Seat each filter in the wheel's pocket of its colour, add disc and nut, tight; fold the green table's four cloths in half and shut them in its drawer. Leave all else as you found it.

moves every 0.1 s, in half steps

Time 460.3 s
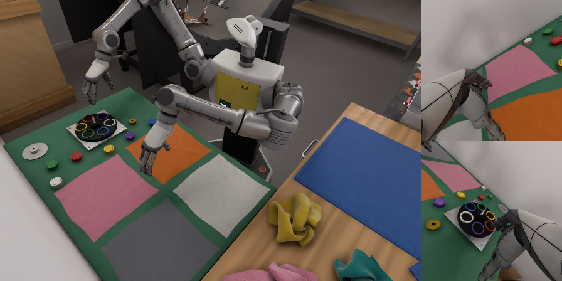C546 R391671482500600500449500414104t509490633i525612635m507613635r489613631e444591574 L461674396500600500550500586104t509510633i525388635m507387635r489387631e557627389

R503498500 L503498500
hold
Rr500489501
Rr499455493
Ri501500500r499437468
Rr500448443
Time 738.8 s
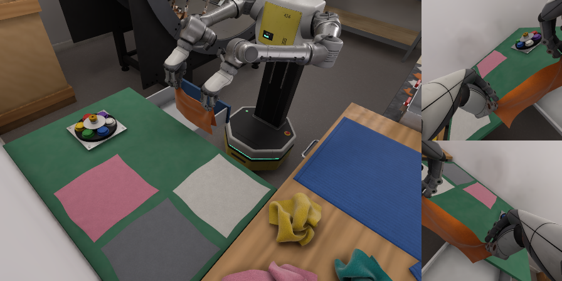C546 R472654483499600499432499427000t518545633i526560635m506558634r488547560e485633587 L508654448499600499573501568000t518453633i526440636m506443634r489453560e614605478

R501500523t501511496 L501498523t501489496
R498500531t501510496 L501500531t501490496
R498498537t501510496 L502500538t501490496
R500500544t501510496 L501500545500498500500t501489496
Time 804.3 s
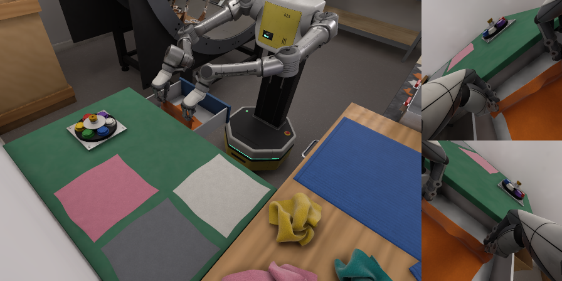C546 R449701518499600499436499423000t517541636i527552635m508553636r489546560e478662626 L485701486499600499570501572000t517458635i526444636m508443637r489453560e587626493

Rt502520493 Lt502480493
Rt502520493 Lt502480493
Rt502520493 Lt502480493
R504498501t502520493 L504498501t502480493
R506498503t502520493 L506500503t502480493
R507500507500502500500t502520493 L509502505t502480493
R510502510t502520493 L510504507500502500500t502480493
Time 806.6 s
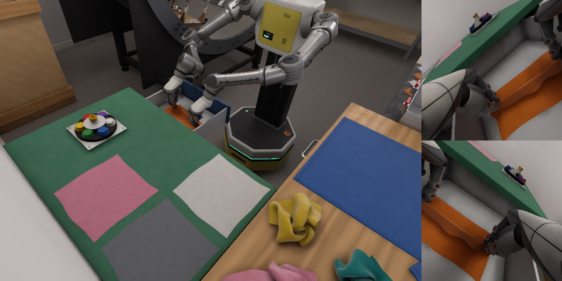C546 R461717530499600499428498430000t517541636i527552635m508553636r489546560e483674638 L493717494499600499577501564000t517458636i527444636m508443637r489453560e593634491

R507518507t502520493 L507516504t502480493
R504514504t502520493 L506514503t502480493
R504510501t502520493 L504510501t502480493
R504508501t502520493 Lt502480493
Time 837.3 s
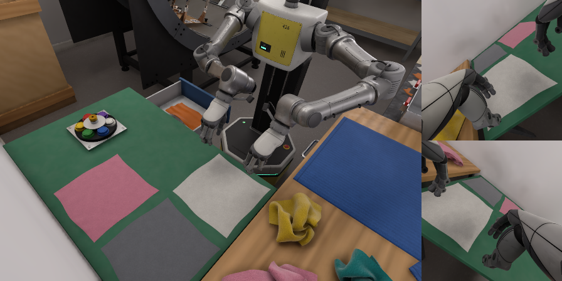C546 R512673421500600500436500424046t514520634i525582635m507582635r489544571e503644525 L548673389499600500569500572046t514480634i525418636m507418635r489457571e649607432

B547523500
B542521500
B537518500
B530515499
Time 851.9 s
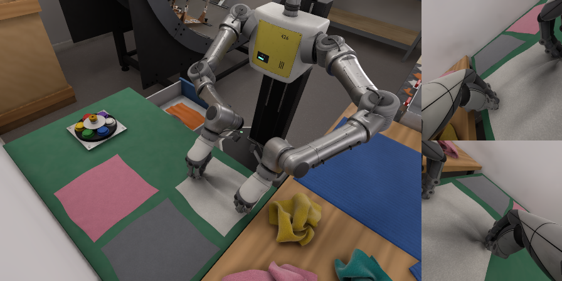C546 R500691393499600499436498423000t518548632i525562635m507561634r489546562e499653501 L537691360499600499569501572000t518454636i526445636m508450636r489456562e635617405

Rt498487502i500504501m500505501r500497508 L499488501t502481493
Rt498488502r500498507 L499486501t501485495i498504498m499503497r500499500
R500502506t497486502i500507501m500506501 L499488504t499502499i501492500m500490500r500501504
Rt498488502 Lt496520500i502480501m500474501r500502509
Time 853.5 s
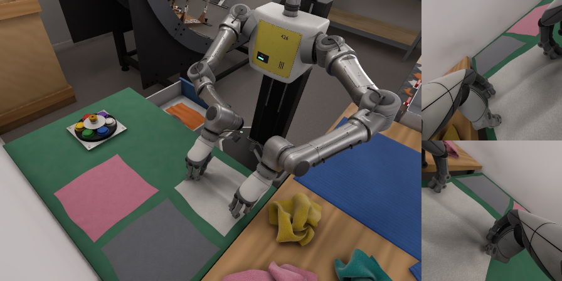C546 R500691393499600499436498423010t517541632i525567634m506566633r489543568e499653501 L537689360499600499569502572047t513481634i525418635m507418636r489457571e635616405

Rt498486503i501506502m501508502r500500504
Rt498487503i501507502m501507502
Rt498488502m500505501
Rt498489502i500505501m500504501
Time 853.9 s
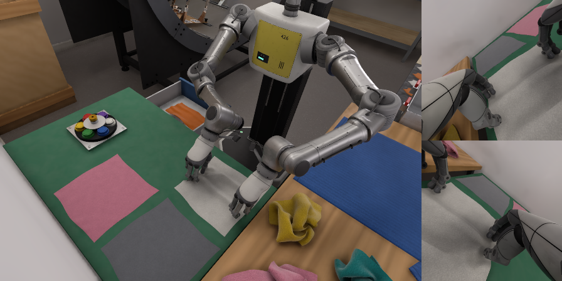C546 R500691393499600499436498423025t516532634i526573636m507574635r489543571e499653501 L537689360499600499569502572047t513481634i525418635m507418636r489457571e635616405

Rt498489501
Rt498487501i500505500m500504500
Rt498486501i500505500m500504500
Rt498487501
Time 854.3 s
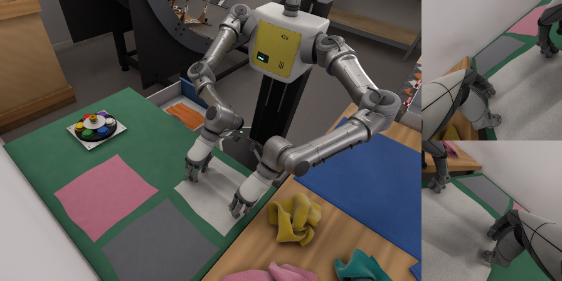C546 R500691393499600499436498423034t515527634i526578636m507577635r489543571e499653501 L537689360499600499569502572047t513481634i525418635m507418636r489457571e635616405

Ri500501500
R500504506t498486501i500501500m500504501
Rt498486501m500505501
Rt497483500i500502499m499507500
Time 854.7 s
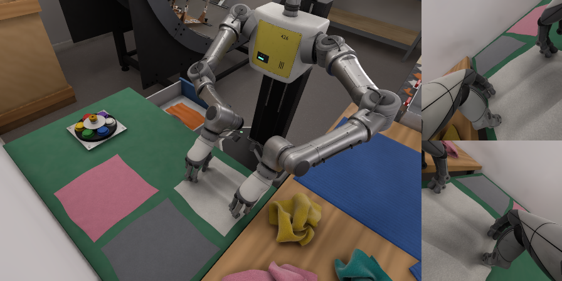C546 R500691393499600499436498423041t514522634i526579636m507580636r489543571e499653501 L537689360499600499569502572047t513481634i525418635m507418636r489457571e635616405

Rt498485500i500502500m499506500
hold
Rt499495500i500499500m500502500
Rt500507500i500497500m501497500r500500499
Rt501514499i500494499m501494499r500500497
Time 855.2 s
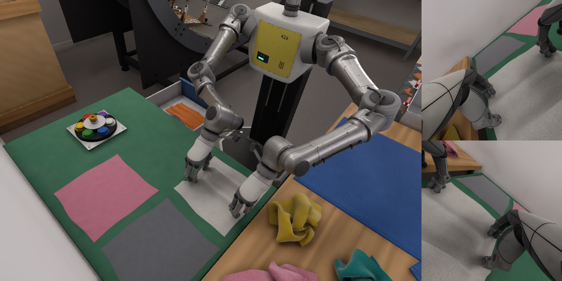C546 R500691393499600499436499423048t513517634i526579636m506583635r489543571e499653501 L537689360499600499569502572047t513481634i525418635m507418636r489457571e635616405

Rt501518498i499494499m500492499
Rt501516498i499495499r500500497
Rt500510498i500498499
Rt499501499i500503500m500502500r500500501
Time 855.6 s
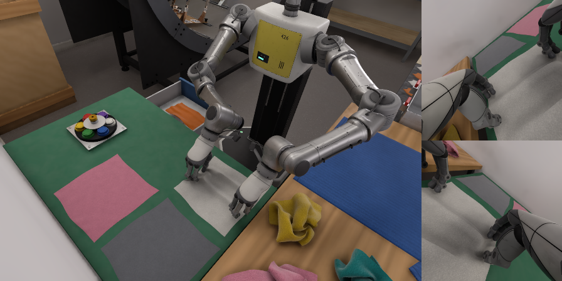C546 R500691394499600499436499423030t515528633i525573634m506575634r489543567e499653501 L537689360499600499569502572047t513481634i525418635m507418636r489457571e635617405

Rt499493501i501508501m500506501r500500503
Rt498491501i501509501m500507501r500500504
Rt498490502
Rt498490502i500504501m500504501
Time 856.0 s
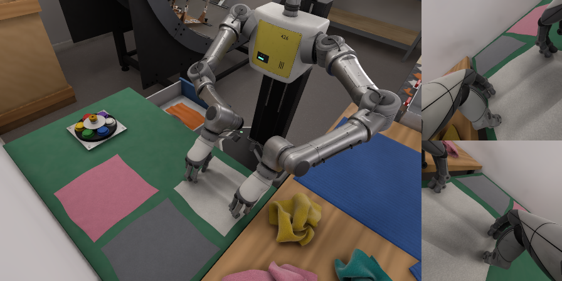C546 R500691393499600499436499423039t515526633i526581635m506581635r489543571e499653501 L537689360499600499569502572047t513481634i525418635m507418636r489457571e635616405

Rt498489501i500502500
Rt498488501m501502501
Rt498487501i500499500
hold
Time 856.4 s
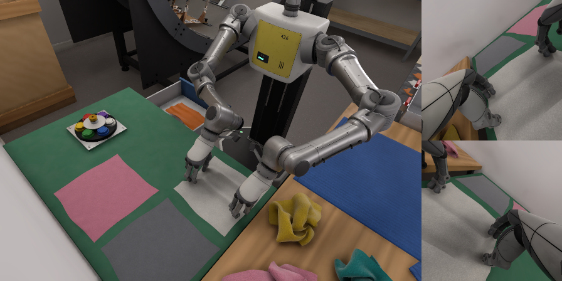C546 R500691393499600499436498423046t514521634i526583635m507583636r489543571e499653501 L537689360499600499569502572047t513481634i525418635m507418636r489457571e635616405

Rt498489500
Rm500501500
Rt498490500
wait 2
R502500504
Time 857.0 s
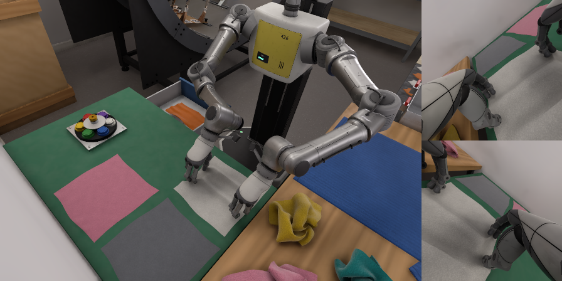C546 R500691393499600499436499423048t513518634i526582636m507583635r489543571e499653501 L537689360499600499569502572047t513481634i525418635m507418636r489457571e635616405

R502494504
R502490504t499494501
R499486504t500504500i500498500m500498500
Rt501513499i500495499m499495499r500501498
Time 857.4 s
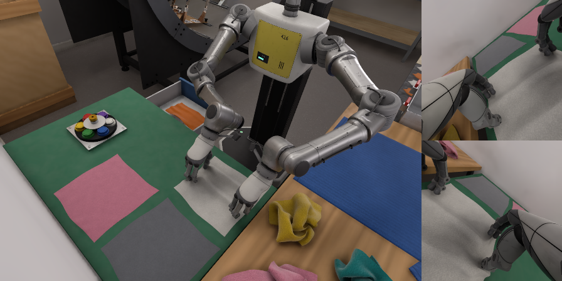C546 R500689393499600499436498423051t513514635i526581636m507582636r489543571e499652501 L537689360499600499569502572047t513481634i525418635m507418636r489457571e635616405

R500494503t502518498i499493499m499493498r500500497
Rt500502500i500502500m500501500r500500501
Rr500500502
hold
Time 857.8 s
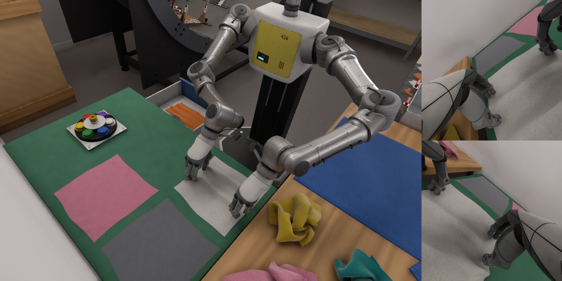C546 R500689393499600499436498423045t514520634i526581635m507582635r489544571e499652501 L537689360499600499569502572047t513481634i525418635m507418636r489457571e635616405

Ri500502500
Rt500501500i500499500m500499500 Lt500499500i500501500m500501500
R502498504 L502498504
R504498507t500503500 L503498506t500497500m500502500
R507498510499500501500 L505498510499500501500t500497500i500501500
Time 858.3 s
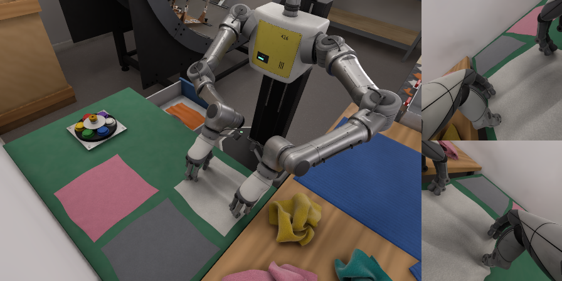C546 R501689394499600499436498423043t514521634i526581635m507581635r489544572e499652501 L537689360499600499569502572044t514479634i525418635m507419636r489457571e635616405

R510498510t500506499i500497500m500497500r500500498 L507496513t501492499i500503500m500504499r500499498
R509498508497500500500t500501500i500499500m500499500r500500499 L506496511499500501500t500498500m500502500r500499500
R506500506497500500500t500502500i500496500m500496500 L504498507t500496500m500503500
R502504504t500504500i500498500m500498500 L502502504499500501500t500502500m500499500r500500501
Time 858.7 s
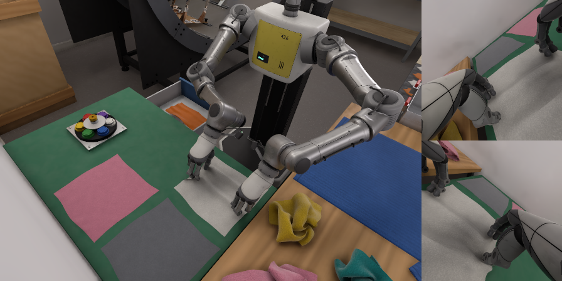C546 R502689395498600497436497424039t514524634i526579635m507579635r489544570e498654502 L538689362498600498569503572038t514475634i525421635m507422635r489456571e637616405

R502506504t500501500i500499500m500499500r500500501 L502506504m500499500
R500506503t500501500i500499500m500499500 L502506504m500499500
R500504503t500499500 L500506503
R500504503 L499504504
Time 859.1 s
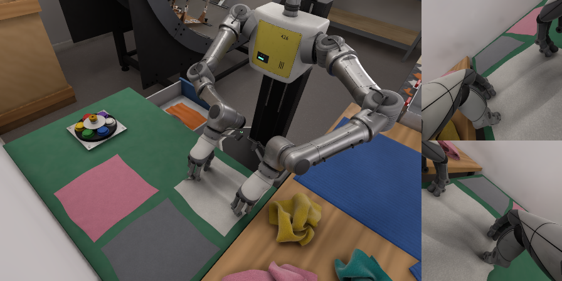C546 R502691395498600497436497423034t514526634i526576635m507577635r489544571e498655502 L538691362497600497569504572039t514477634i525421635m507421635r489456571e638617405

hold
hold
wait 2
R499502501t500502500i500497500m500497500 L499500501t500498500i500503500m500503500
Rt501504500i500495500m500495500 L497500497t501496500i500505500m500505500
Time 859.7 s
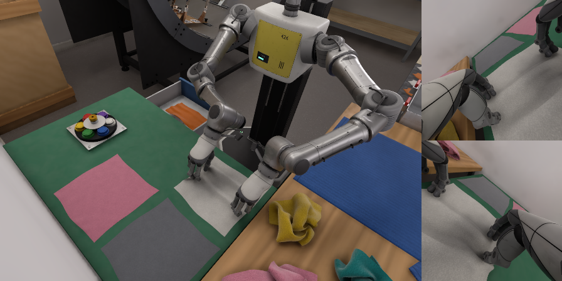C546 R502691395498600497436497423034t514526634i526576635m507576635r489544571e499655502 L538691362497600498570504572038t514477634i525422635m507422635r489456571e637617405

R497502500 L497500497m500505500
R496504499i500495500m500495500 L496500496i500505500m500505500
R496504499t500501500i500495500m500495500 Lt501496500i500505500m500505500
R496504499i500495500m500495500 L494500497t501496500i500505500m500505500
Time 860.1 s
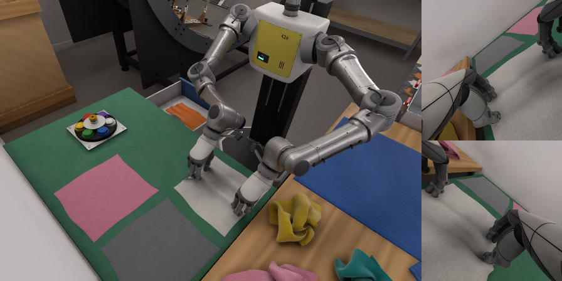C546 R502691394498600498436497423028t514524635i526568635m507568635r489544571e499654502 L537691361497600498569503572029t514475634i525430635m507430635r489456571e636617405

R494504497i500495500m500495500 L494500497t501496500i500505500m500505500
Ri500495500m500495500 L494502497t501495500i500505500m500505500
R496504499i500495500m500495500 L494502497t501494500i500505500m500505500
R496504499i500495500m500495500 L496502496t501493500i500505500m500505500
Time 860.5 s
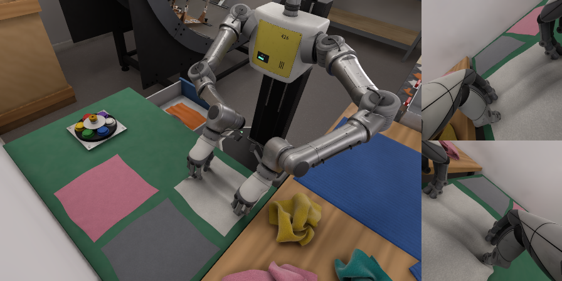C546 R501691393498600498436497423024t514522635i526562636m507562635r489544571e499654501 L536691360498600498569503572023t514475635i525436635m507436635r489456571e635618405

R494504497i500495500m500495500 L496502496t501491500i500505500m500505500
Ri500494500m500495500 L496502496t502491499i500505500m500505500
R493504499i500494500m500495500 L494502497t502489499i500505500m500505500
Ri500494499m500495500 L494502497t502489499i500506500m500505500
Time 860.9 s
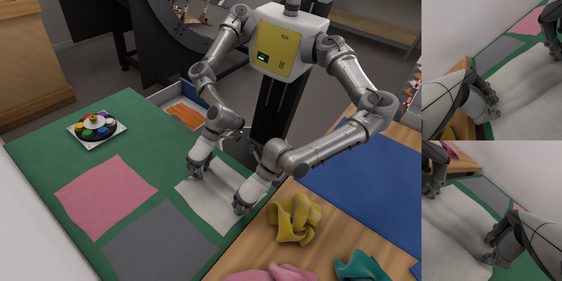C546 R501691393499600498436497423019t514521635i526556636m507557636r489544571e500653501 L536691359498600498569503572013t515470635i525441636m507441636r489456571e634618405

R494504497i500494499m500495500 L494502497i500506500m500505500
Rt501510499i499498499m500499499 L496502496t502491499i500506499m500506500
Rt502515498i499497499m500498498r500500498 Lt502491499i500505499
R496504502t502519497i499496499m500497498r500500497 Lt502491499
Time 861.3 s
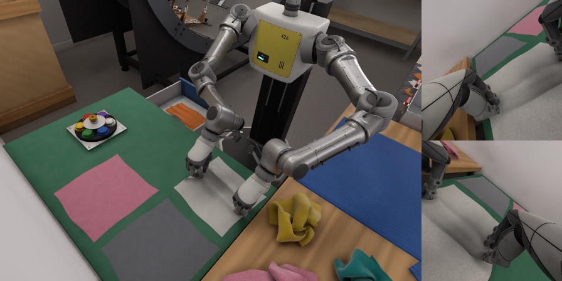C546 R500691392499600498436497423008t514526635i524548634m507552634r489544570e500653500 L535691359497600498570503572000t516464635i526449635m507447636r489456571e634618405

Rt502515498r500500497 Lt501492499
Rt501510498m499497499r500500497 Lt501492498i500501500m500504498
Rt501509498m499497499r500500497 Lt501488496i499502499m499506497r500500497
Rt501508498m500496499r500500497 Lt502487496i499503499
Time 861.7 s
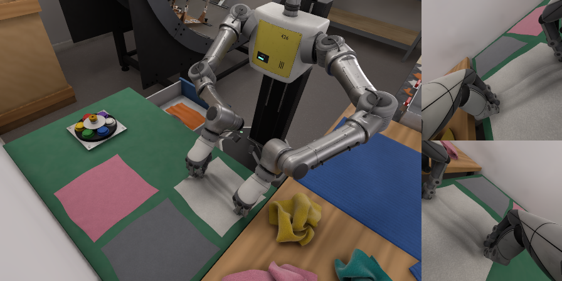C546 R500691392498600497436497423000t516533634i525548634m506551634r489544566e500653500 L535691359497600497570504572000t516462635i525451634m507447636r489456569e634618405

Rt501508498r500500497 Lt501487496r500500497
Rt501508498m500497499r500501497 Lt501488496r500500497
Rt501508498r500501497 Lt501488496r500500497
Rt501508498r500501497 Lt501488497r500500497
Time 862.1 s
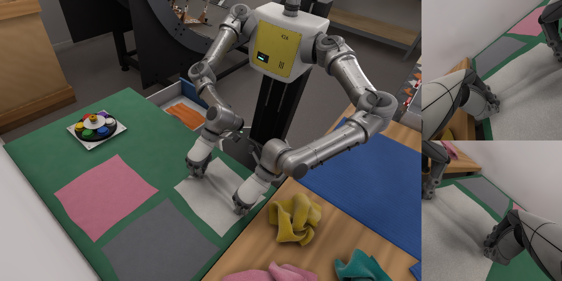C546 R500691392498600497436497423000t516533634i525548634m507550634r489545563e500653501 L535691359497600497570504572000t517461635i525451634m506447636r489456566e634618405

Rt501508498r500501498 Lt501488497r500499497
Rt501508498 Lt501488497r500499497
Rt501508498r500502499 Lt501488496r500499497
Rt501508498 Lt501488496
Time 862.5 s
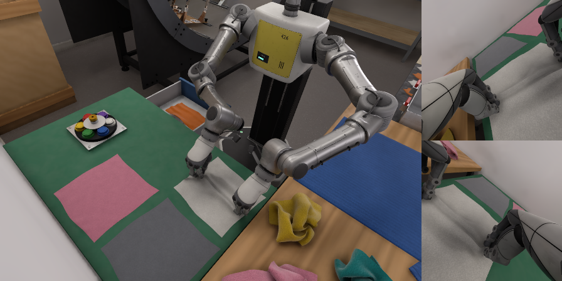C546 R500691392498600497436497423000t516533634i525548634m507550634r489547560e500653501 L535691359497600497570504572000t517461635i525451634m506447636r489455562e634618405

Rt501508498 L501498501t501488496r500499498
Rt501508498 L501490501t501488497
Rt501508498 L501484501t501491497i500499500m500503497r500499500
Rt501508498 L499478501t500500499i501491502m500494499r500501505
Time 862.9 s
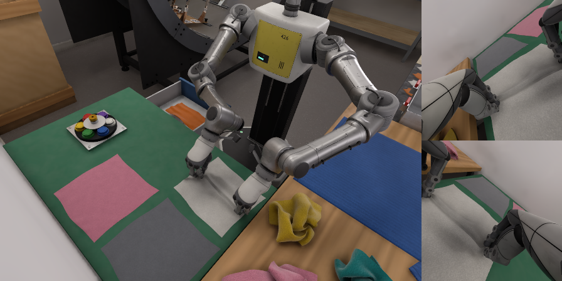C546 R500691392498600497436497423000t516533634i525548634m507550634r489547560e500653501 L535689358497600497569504572000t517459634i525451634m507446636r489454561e634617405

Rt501508498 L499476501t499508500i502483503m500484500r500501506
Rt501508498 L500478503t498511500i502479502m500483500r500503508
Rt501508498 L500486503i500484500m500488500r500502507
Rt501508498 L497494503i499491499
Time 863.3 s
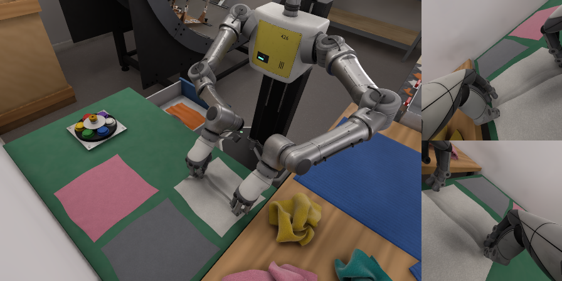C546 R500691392498600497436497423000t516533634i525548634m507550634r489547560e500653501 L535686358497600497569504572024t515470634i526430636m507429635r489457571e635616405

Rt501508498 L494496503501500499500
Rt501508498 L493496504503500497500
Rt501508498 L494496503
Rt501508498 L497498503
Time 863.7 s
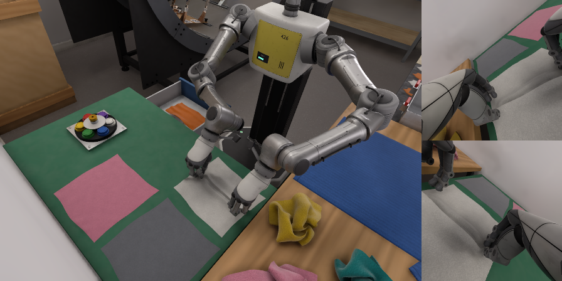C546 R500691392498600497436497423000t516533634i525548634m507550634r489547560e500653501 L534685358498600499569502572026t515471634i526428636m507428635r489457572e633616405

Rt501508498 L497502503
Rt501508498 L499508504
Rt501508498 L500512503
Rt501508498 L500514503
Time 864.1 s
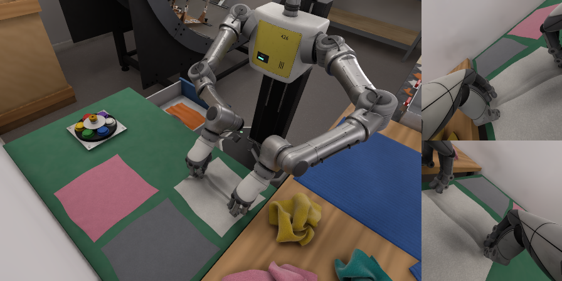C546 R500691392498600497436497423000t516533634i525548634m507550634r489547560e500653501 L534687358498600499569502572026t515471634i526428636m507428635r489457572e632617405

Rt501508498 L500510503
Rt501508498
Rt501508498
Rt501508498
Rt501508498
Rt501508498
Rt501508498
Rt501508498
Rt501508498
Rt501508498 L500502503
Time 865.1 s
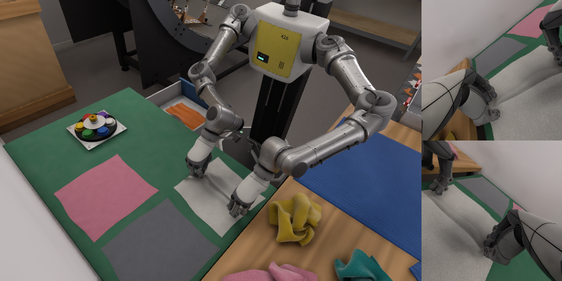C546 R500691392498600497436497423000t516533634i525548634m507550634r489547560e500653501 L534689359498600499569502572026t515471634i526428636m507428635r489457572e632617405

Rt501508498 L500506503
Rt501508498 L500510503
Rt501508498 L500508503
Rt501508498 L500506503
